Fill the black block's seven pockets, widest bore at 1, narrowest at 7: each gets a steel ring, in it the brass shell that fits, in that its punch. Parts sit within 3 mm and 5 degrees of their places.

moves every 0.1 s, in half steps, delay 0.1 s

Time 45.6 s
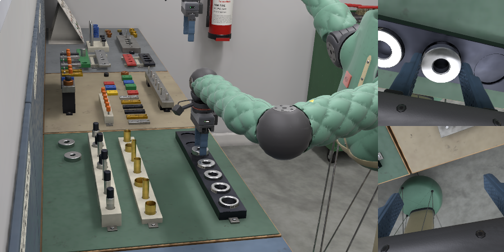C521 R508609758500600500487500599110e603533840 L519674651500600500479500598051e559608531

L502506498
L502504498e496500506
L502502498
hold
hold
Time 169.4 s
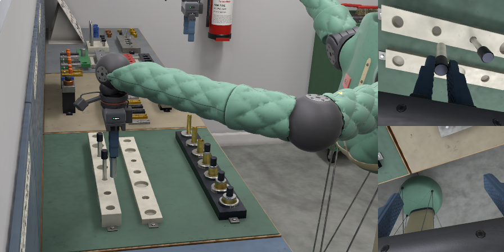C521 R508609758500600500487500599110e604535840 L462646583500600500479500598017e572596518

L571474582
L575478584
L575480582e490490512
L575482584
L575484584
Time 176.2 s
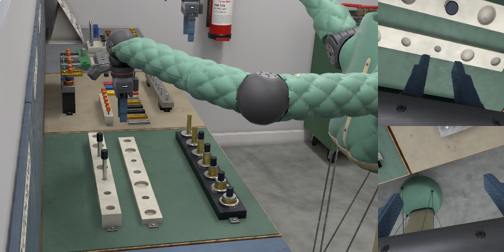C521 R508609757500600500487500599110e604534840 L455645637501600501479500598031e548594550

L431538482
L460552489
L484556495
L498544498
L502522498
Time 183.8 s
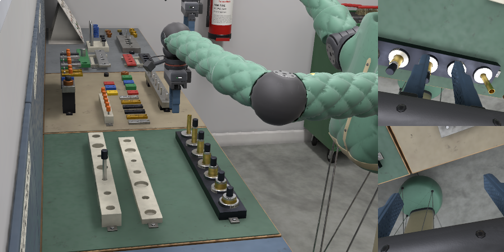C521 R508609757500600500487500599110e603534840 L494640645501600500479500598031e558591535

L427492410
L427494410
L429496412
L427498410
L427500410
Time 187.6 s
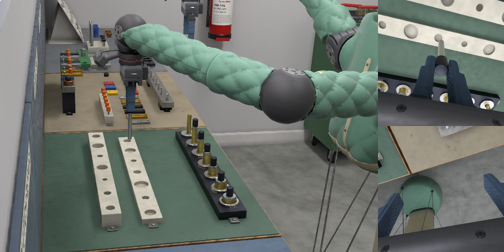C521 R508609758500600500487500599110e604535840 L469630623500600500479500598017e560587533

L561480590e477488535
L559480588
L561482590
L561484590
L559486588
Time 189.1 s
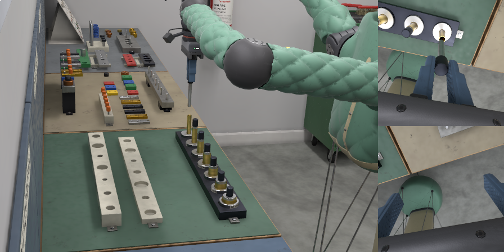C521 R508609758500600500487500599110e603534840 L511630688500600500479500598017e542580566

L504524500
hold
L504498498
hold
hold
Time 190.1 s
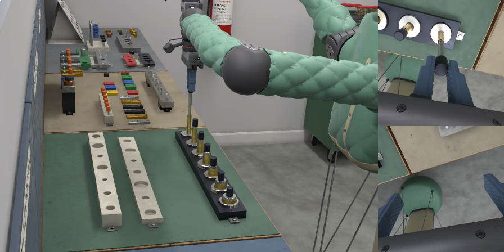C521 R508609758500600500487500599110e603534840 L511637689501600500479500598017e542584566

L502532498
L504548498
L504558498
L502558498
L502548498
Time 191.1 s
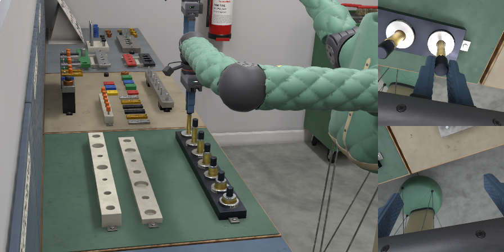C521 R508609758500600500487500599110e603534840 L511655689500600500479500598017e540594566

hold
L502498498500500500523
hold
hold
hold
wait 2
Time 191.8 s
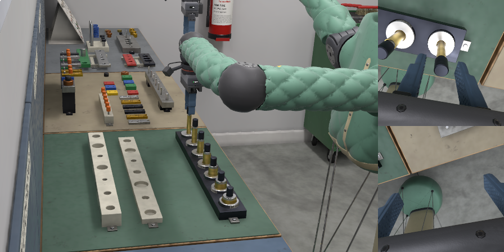C521 R508609758500600500487500599110e603534840 L511655689500600500479500598040e540594566

hold
hold
hold
hold
L504480498
L502460498
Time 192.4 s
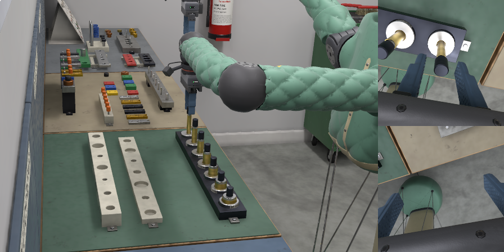C521 R508609758500600500487500599110e603534840 L511655689500600500479500598040e540593566

L502428492e504464502
L501406482
L495404460
L492418440
L492446438
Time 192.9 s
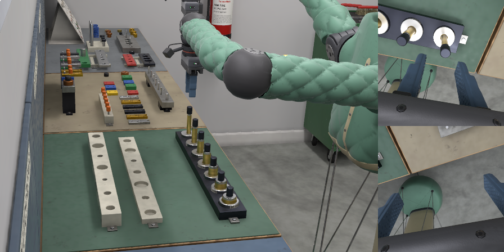C521 R508609758500600500487500599110e603534840 L510636683500600500479500598040e544583560

L494466452
L499488476
hold
hold
hold
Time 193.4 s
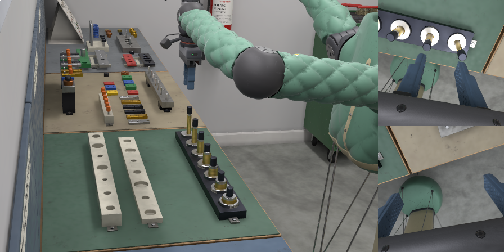C521 R508609758500600500487500599110e603534840 L509630675500600500479500598040e547582555

hold
hold
hold
hold
hold
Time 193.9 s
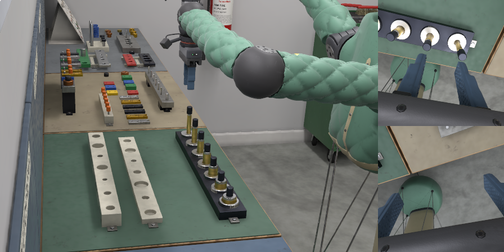C521 R508609757500600500487500599110e603534840 L509630675500600500479500598040e547581555

hold
hold
hold
hold
hold
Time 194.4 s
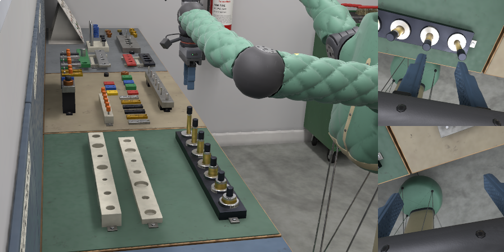C521 R508609758500600500487500599110e603534840 L509630675500600500479500598040e547581555

hold
hold
hold
hold
hold
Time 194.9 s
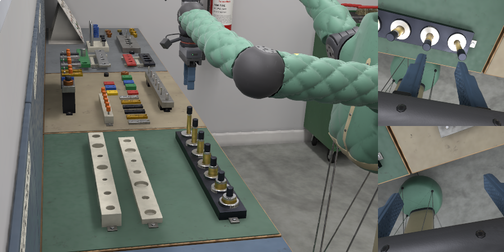C521 R508609758500600500487500599110e603534840 L509630675500600500479500598040e547581555

done
